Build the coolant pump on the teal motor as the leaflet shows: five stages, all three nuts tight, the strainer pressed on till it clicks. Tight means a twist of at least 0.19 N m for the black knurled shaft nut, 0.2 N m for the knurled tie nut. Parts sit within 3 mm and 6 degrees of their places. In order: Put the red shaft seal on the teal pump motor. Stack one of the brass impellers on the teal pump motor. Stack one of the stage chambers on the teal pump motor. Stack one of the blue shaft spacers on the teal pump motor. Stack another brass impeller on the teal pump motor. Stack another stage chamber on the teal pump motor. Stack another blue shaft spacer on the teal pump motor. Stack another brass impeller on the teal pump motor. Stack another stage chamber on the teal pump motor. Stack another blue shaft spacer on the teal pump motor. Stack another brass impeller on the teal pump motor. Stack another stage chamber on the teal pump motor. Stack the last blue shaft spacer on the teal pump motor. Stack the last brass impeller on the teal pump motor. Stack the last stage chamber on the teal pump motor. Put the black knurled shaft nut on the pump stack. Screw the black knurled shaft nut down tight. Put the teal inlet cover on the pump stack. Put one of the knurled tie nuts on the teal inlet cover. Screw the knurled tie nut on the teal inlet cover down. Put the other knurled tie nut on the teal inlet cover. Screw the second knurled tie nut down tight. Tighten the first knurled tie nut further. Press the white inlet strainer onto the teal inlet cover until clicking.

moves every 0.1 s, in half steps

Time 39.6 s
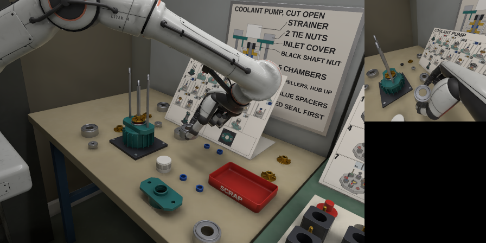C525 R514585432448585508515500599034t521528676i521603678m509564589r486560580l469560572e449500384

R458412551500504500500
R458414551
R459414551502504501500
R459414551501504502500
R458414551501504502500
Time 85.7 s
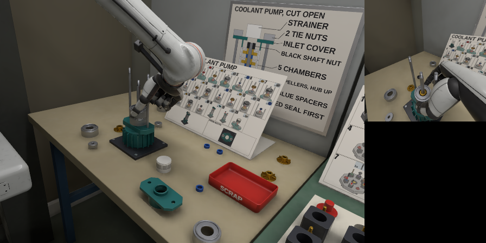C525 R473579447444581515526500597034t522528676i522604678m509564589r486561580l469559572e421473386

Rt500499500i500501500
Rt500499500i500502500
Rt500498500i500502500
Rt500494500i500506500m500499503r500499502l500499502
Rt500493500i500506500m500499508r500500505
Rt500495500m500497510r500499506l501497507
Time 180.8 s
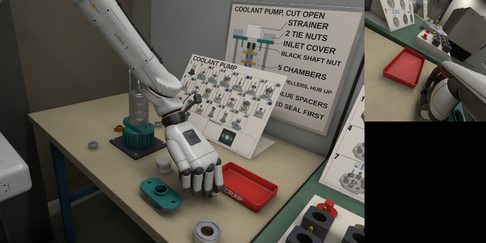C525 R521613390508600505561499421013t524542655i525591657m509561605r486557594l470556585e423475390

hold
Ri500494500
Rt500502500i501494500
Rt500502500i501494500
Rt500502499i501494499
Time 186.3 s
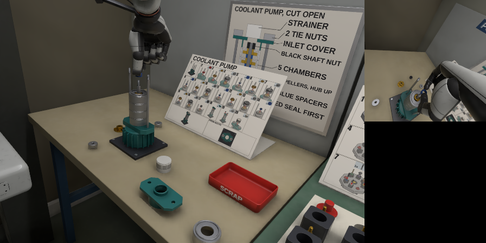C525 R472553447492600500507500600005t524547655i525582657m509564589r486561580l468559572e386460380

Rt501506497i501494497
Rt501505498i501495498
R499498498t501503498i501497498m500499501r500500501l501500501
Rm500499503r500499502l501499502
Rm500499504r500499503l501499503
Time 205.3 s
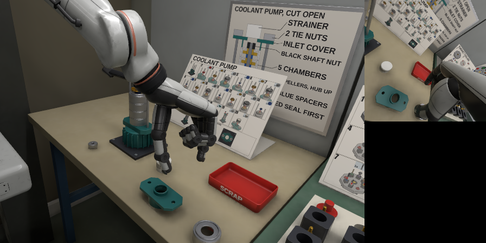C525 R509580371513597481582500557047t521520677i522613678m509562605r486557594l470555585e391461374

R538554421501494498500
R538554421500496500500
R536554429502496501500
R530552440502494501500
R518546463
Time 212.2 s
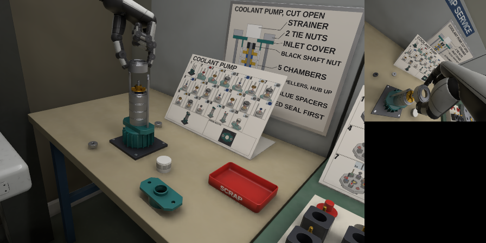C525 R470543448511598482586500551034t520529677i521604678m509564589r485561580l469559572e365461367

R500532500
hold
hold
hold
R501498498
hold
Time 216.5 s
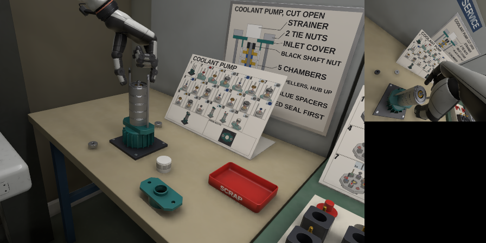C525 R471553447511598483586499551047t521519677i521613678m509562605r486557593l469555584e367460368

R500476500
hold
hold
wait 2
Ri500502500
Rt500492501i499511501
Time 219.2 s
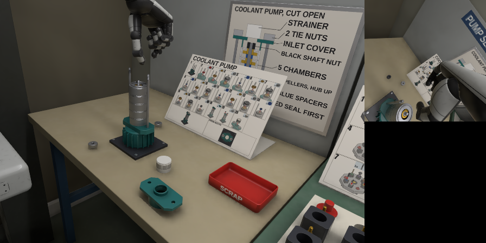C525 R479542462513598488543505590031t523528665i524598657m509562605r486557594l469555584e376460377

R516496527501464504500i500497499
R513498528503464505500t501507493i500497500
R511502528502464507500t500504500i500499500
R510506525500464506500t500502500i500497499m500500499r500500499l501500499
R507510527501464504500t500499498i500499500m500500501r500500501l501500500
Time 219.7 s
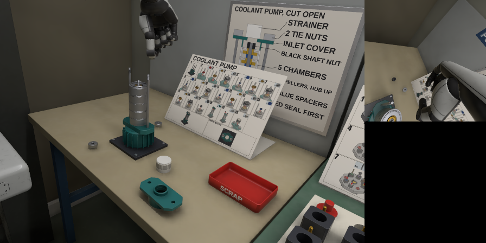C525 R482542470513599492510506599024t523533657i524595656m509562604r486557593l470555584e389461385

R505512526501464504500t501502497m500500501r500500501
R502518525500464506500l500500501
R498526524500464506500t501503499
R492536523500464506500t501505499i501496499m500500499r500500498l500500499
R486542521501466504500t500503500i500499500m499500500r500500499l501500500
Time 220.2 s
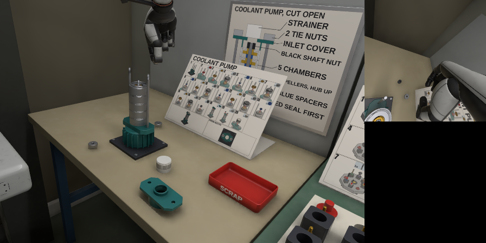C525 R481550477511599496474507596018t524538654i525593656m509562605r486557593l470555584e401465393

R478554519501466504500t500502500i500498500m500500499
R475562518498464506500i500502500m500500501r500500501l500500501
R472566519498464506500i500501500
R472566519501464504500
R471568517501464504500
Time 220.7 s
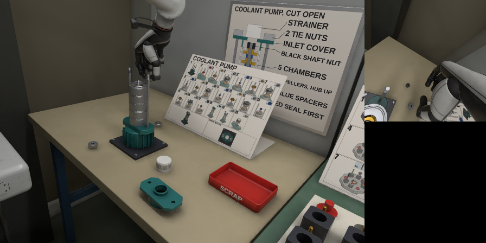C525 R474567483508600499443505582018t524539654i524594656m509562606r486557594l470555585e411471402

R473566518500466506500
R472566519498466506500
R472568519499464504500
R472568519501464504500
R472566519500464506500
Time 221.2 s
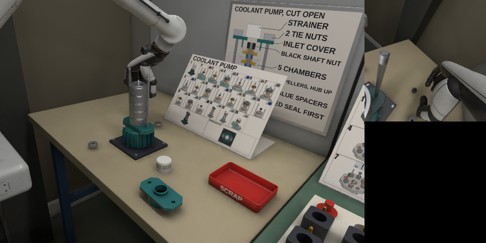C525 R467586489504600500418503558018t524539654i524594656m509562606r486557594l470555585e420481412

R475560518498466506500
R477556517499470504500
R482546512501476502500
R488540507499484502500
R493534502
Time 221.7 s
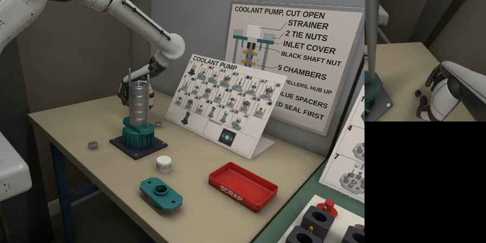C525 R462600493501600500407501538018t524539654i524594656m509562606r486557594l470555585e425491422

R496534501500498500500
R498520499
hold
hold
hold
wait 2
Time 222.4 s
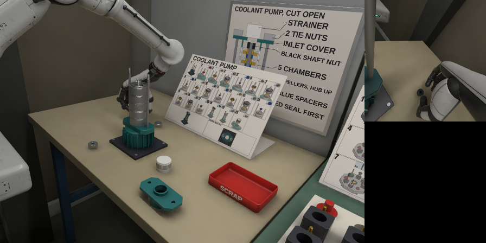C525 R461604493501600500407501537018t524539654i524594656m509562606r486557594l470555585e426493423

R499498498
hold
hold
R498498499
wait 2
R496504499
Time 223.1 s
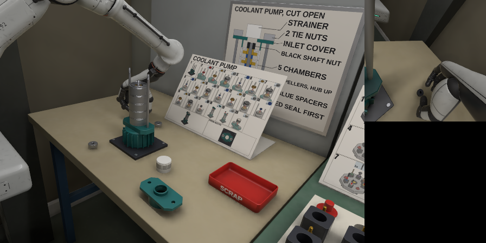C525 R461604493501600500407501537018t524539654i524594656m509562606r486557594l470555585e426493423

R492514500502500501500
R489522501501500502500
R492526500
R496522501
R498518499
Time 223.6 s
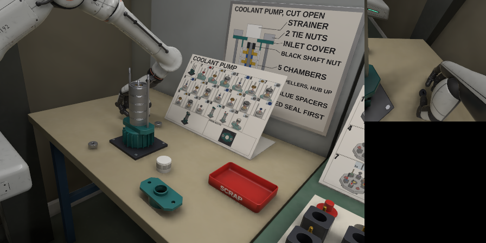C525 R459610494500600500407499537018t524539654i524594656m509562606r486557594l470555585e427495425

hold
R499500498
hold
hold
Rt500503500i500498500
Rt500505500i500495500
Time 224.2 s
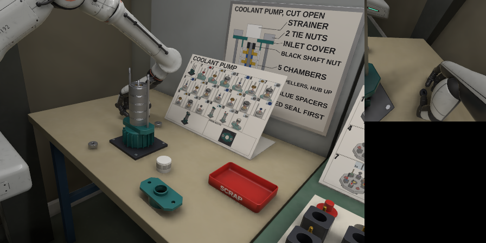C525 R459611494500600501407500537016t524541654i524593656m509562606r486557594l470555585e427495425

hold
Ri500495500
Rt500501500i500495500
Rt500501500i500495500
Rt500502500i500495500
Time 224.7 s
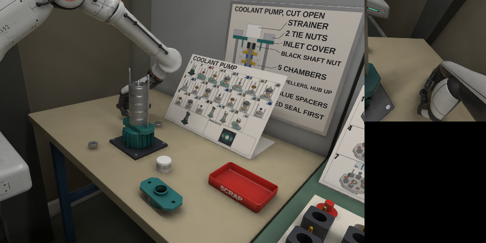C525 R459611494500600501407500537008t524545654i525586657m509562606r486557594l470555585e427495425

Rt500503500i500495500
Rt500504500i500495500
Rt500501499i500498498
Rt501506497i501493496m500500497r500500497l501501497
Rt501511495i502488494m500499495r500500496l501501496
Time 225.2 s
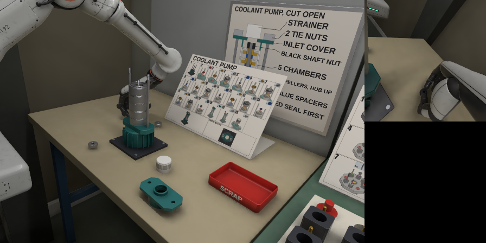C525 R459611494500600501407500537006t524545655i525584657m509562604r486557592l470556583e427495425

Rt502514494i503487493r500500496
Rt502515494i503486493m500500495r500500496l501501496
Rm500500495r500500496
Rm500500496r500500496l500501497
Rm500500496r500501496l500501497
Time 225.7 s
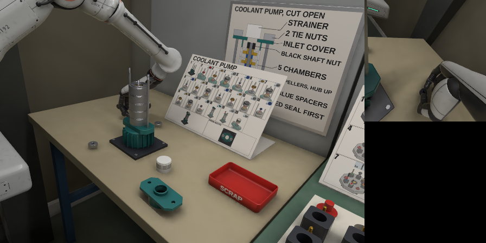C525 R459611494500600501407500537006t525546655i526584657m509561596r486557586l470557577e427495425

R501498498m500500496r500501496l500501497
R501484498m500500496r500501496l500501497
R501468498m500501496r499501497l500501497
R501450498
R502442494500502500500m500502498r499502498
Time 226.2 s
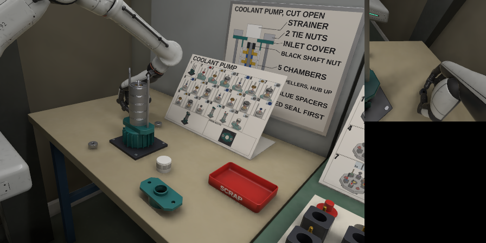C525 R459603494500600501407500537006t525546655i526584657m509562590r486559581l469559573e425493423

R507442489500506500500
R515444481500512500500
R527438470499522502500r500502499l500500499
R537428460499530502500
R545422454500534500500
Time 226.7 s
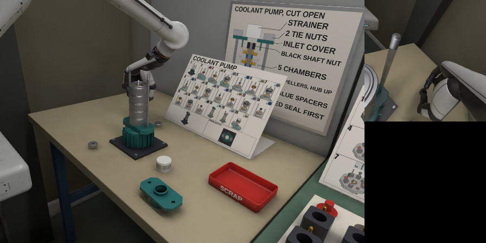C525 R467586487500600501416499554007t525546655i526584657m509563589r486561579l469559572e422484415

R546420452500534500500
R546416450500534500500
R546416450498536501500
R546416450498536499500
R546420452500534500500
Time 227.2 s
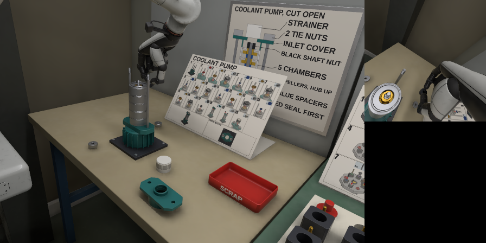C525 R479563473500600501439499579007t525546655i526584657m509563589r486561579l469559572e418475401

R540426453500534500500
R527436453498534499500
R507444450498532499500
R488452445498528499500
R464462434499528498500
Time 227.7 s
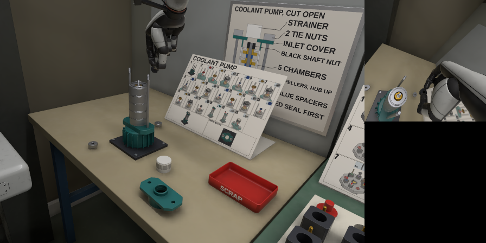C525 R482548459500600501466499594007t525546655i526584657m509563589r486561579l469559572e408467391

R446472432500528500500
R446490440500524500500
R460512456498518499500
R477528477
R490530491
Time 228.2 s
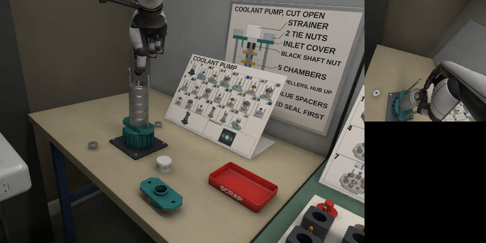C525 R472550448501600501482499598007t525546655i526584657m509563589r486561579l469559572e389461381

R499520498
hold
hold
hold
R500504500
R499510502
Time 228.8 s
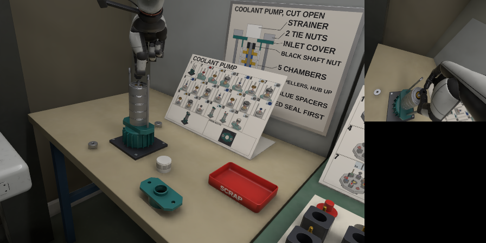C525 R472552448500600501481499598007t525546655i526584657m509563589r486561579l469559572e390461382

R500514500
R498514499
R498512499
R498508499
hold
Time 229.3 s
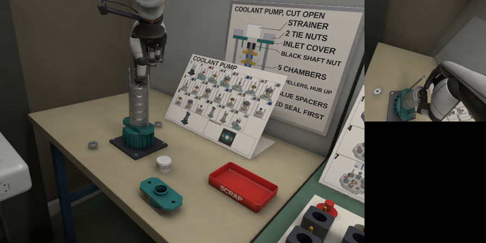C525 R472556448500600501481499598007t525546655i526584657m509563589r486561579l469559572e391461382

R501500498
hold
hold
R499498498500520500500t501518491i503482490
R499498498500540500500t501519491i503481490
R499498498500556500500
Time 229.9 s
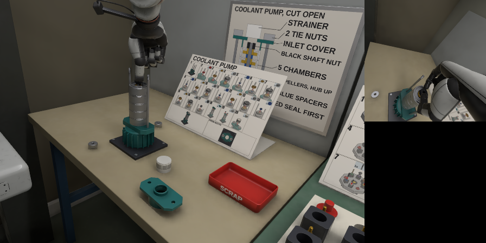C525 R472556448500600501496499600007t524546655i526584657m509563589r486561579l469559572e387460381

R499498496500568500500t502520490i503481489
R499498496501570498500
R499498496501564496500
R497498495499556498500
R497498497499548498500
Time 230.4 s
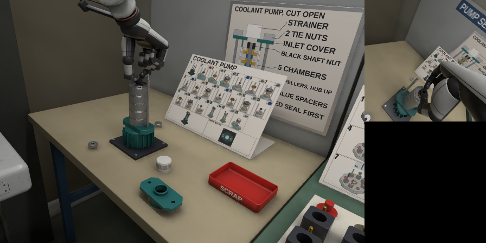C525 R472556447499600501553500585006t525546655i525584658m509563589r486561579l469559572e371460374

R497498497501528498500
R498498499501510498500
hold
hold
Rt502515493i503485492
R498496499t500505498i501495498
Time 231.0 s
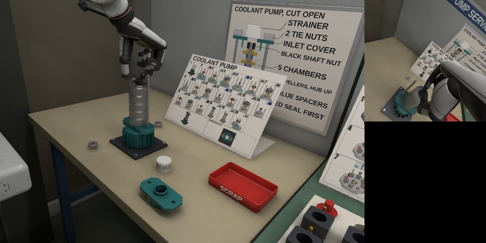C525 R472556447500600501564499577006t524546655i525584658m509563589r486561579l469559572e368460373

R496494499t500499500i500501500
R496490499t500498500
R496488501t500497500i500502500
R496488501t500496500i499505500m500499502r500499502l500499502
R498490501t500492500i499510499m500499508r500500505
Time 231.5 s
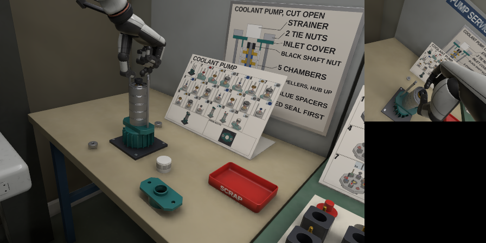C525 R471554447500600501564499577011t524543655i525587658m509563590r486561580l468559572e367460372

R498490499t499488502i498513499m500499508r500497508l500499506
R498494499t494486509i497515506m500500509r500499504l502496506
R499496502t496487516i497516517m500500508r500496506l502498507
R512498516t499488517i498512518m500500506r500498507l501499506
R524500527t503493511m500500504r500498505
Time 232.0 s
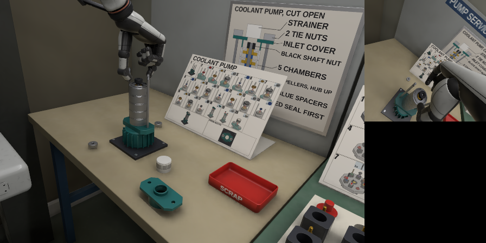C525 R472552449500600501564499577043t520522672i521612674m509562604r486557591l470555582e368460372

R524500527t502498505i501501504r500500503l500500502
R515500521t501499501
R503498519r500501501l501500501
R496498524t501503499
R499500527t501506500
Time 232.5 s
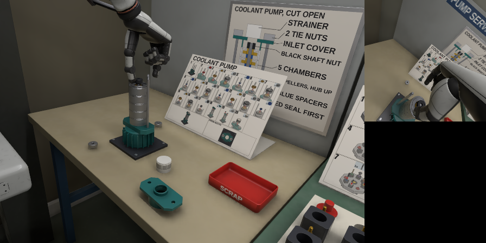C525 R475552455499600500564500577052t522514676i522613678m509562605r486557594l470555585e373460375

R505500526t500508500
R515500521t499510500
R523500514t497511500
R528500503t495509499
R527500491t493505499
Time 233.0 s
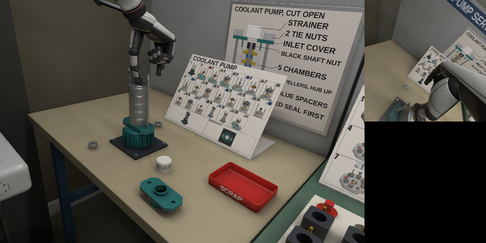C525 R478552460499600501565500576044t528522677i522613678m509562606r486557594l470555585e378460378

R524500481t490503499
R517500476t490498500
R503500472t495495501
R493498471t496492501
R484500475t499489501
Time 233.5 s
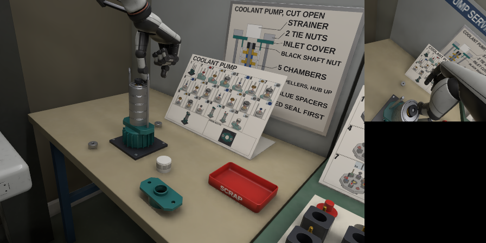C525 R482552455500600501564499577037t516529676i522613678m509562606r486557594l470555585e378460378

R477500484t502488501
R471502492t504488501
R470502502t506490501
R476502514t509495501
R484500523t510500501
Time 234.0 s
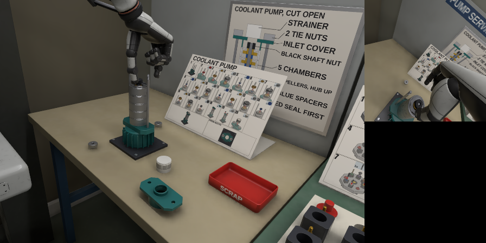C525 R476552454500600501564499577054t517512677i522613678m509562606r486557594l470555585e373460375

R493500525500500500500t507504500
R504500524t504507500
R514500518t501508500
R522500512t499509500
R526500503t496507499
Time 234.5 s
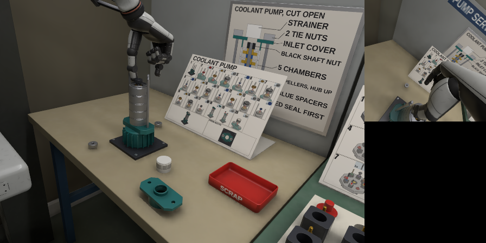C525 R477553460500600500564500577050t528516677i522613678m509562606r486557594l470555585e377460378

R527500493t494507499
R524498481t491504499
R517498474t488501500
R506500470t489496500
R493502471t492493500
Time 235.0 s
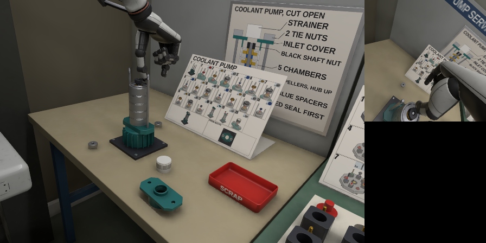C525 R482552457500600501564499577036t522530675i522613678m509562606r486557594l470555585e379460378

R482504473t494488501
R476502481t499488501
R473502493t502488501
R472502503t504491501
R476502514t507495501
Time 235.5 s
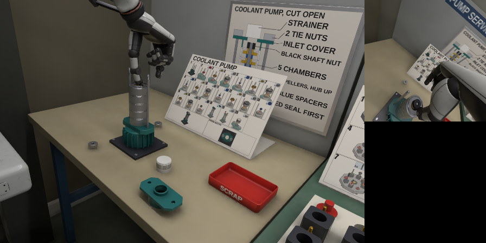C525 R477552453500600501564499577051t513515676i522613678m509562606r486557594l470555585e374460376

R482500520t509500501
R494500523t508504501
R506500524t506507500
R515500521t502509500
R521500514t500511500
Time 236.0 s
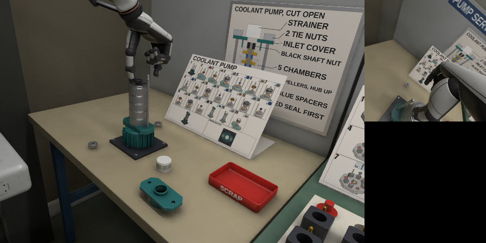C525 R476553459500600500564500577054t526512677i522613678m509562606r486557594l470555585e376460377

R526500503t497512500
R527500493t494510499
R524500481t491506499
R517500474t488502499
R506500470t492497500
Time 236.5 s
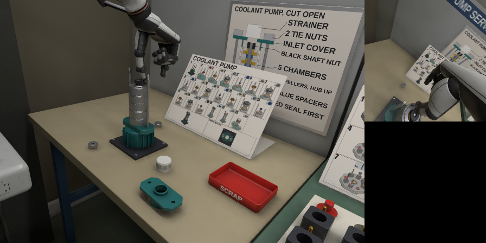C525 R482552458500600501564500577037t524529676i522613678m509562606r486557594l470555585e379460379

R493502471t493493500
R484504475t495489501
R476502481t499488501
R471502492t503487501
R471502501t505490501
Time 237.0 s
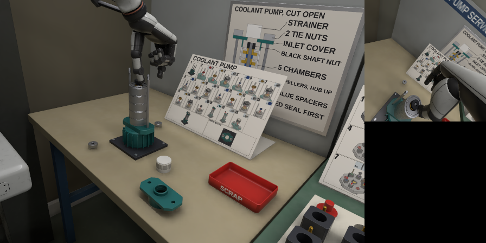C525 R479552453501600501564499577046t513520676i522613678m509562606r486557594l470555585e374460376

R482502504t507494501
R493502502t509499501
Rt507502501
R498500499t506504500
Rt504506500
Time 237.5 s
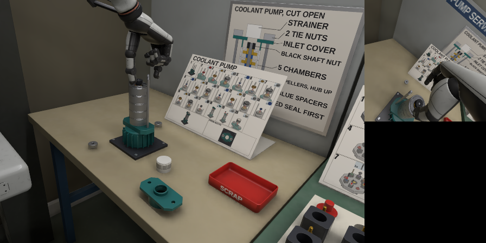C525 R476553453500600501564499577053t523513677i522613678m509562606r486557594l470555585e373460375

R499498498t502507500
R496498499t501507500
R494498509t500508500
R494500521t500508500
R499500527t499508499
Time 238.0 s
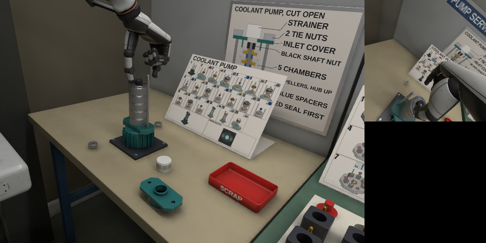C525 R475553455500600501564499577051t524516677i522613678m509562606r486557594l470555585e373460375

R507500527t499509499
R517500521t498510499
R524502512t497508500
R527500501t496505500
R527500491t494503500
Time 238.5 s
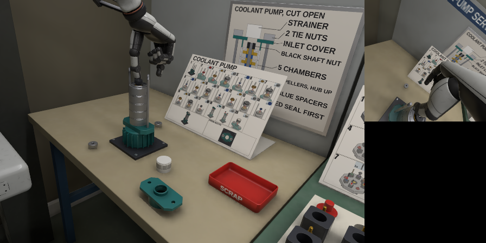C525 R479553460499600501564500577041t527525677i522613678m509562606r486557594l470555585e378460378

R524500481t492500500
R512500476t495497500
R503500474t496494500
R495502474t497491500
R484504475t498487501
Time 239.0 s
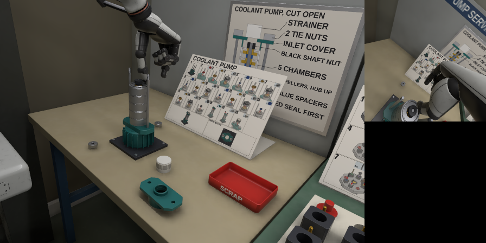C525 R482552455500600501564499577036t519530675i522613678m509562606r486557594l470555585e378460378

R476504481t501486501
R471502492t504485501
R470502504t507488501
R476504514t508494501
R482502520t506500501
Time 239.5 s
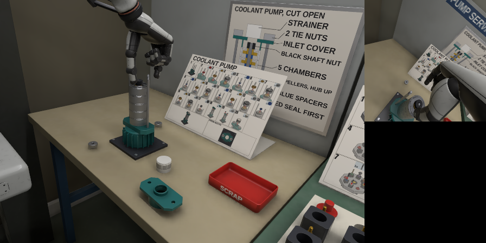C525 R476553454500600501564499577055t521511677i522613678m509562606r486557594l470555585e373460375

R494500523t503504500
R504498524t502506500
R516500519t500506500
R522500512t499507500
R526500503t497508500
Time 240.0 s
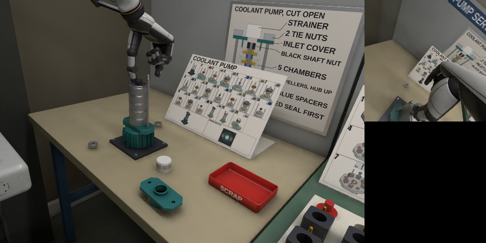C525 R477553460500600501564500577052t528514677i522613678m509562606r486557594l470555585e377460378

R527500493t494508500
R524500481t492506499
R517500474t489504499
R506502469t489497500
R496502470t492493500
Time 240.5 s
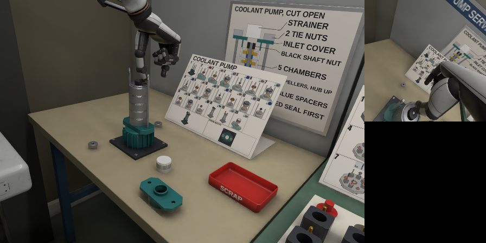C525 R482552457500600501564499577036t524530676i522613678m509562606r486557594l470555585e379460378

R484504475t493489501
R476504481t498486501
R471502492t502486501
R470504502t505487501
R476504512t508493501
